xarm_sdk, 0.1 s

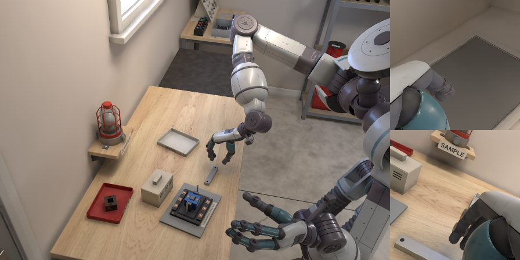R 590 -127 960, 10 5 -99, 84 -54 6, 34, tips 22 31 153, 30 85 154, 6 86 155. L 677 423 1293, 83 -53 18, -48 -84 -27, 119, tips 21 14 152, 30 -130 154, 6 -130 154. Camera 907 928 1952, -15 -78 -61, -99 15 5
right.set_servo_cartesian([590.1, -127.3, 959.6, 176.5, -5.7, 57.9])
right.set_gripper_position(244)
right.move_thumb(21.6, 30.9, 153.2)
right.move_index(30.1, 85.3, 154.3)
right.move_middle(5.6, 85.5, 154.7)
left.set_servo_cartesian([676.9, 422.6, 1293.0, -57.0, -71.0, -154.1])
left.set_gripper_position(850)
left.move_thumb(21.4, 13.5, 151.9)
left.move_index(29.9, -129.6, 153.6)
left.move_middle(5.8, -130.1, 154.5)

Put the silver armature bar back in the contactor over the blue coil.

right.set_servo_cartesian([588.4, -130.2, 949.9, 176.7, -5.0, 57.7])
right.set_gripper_position(245)
right.move_thumb(21.8, 30.7, 153.2)
right.move_index(30.2, 85.4, 154.3)
right.move_middle(5.6, 85.2, 154.1)
left.set_servo_cartesian([678.2, 423.3, 1290.5, -57.1, -71.2, -154.0])
left.move_thumb(21.3, 13.5, 151.9)
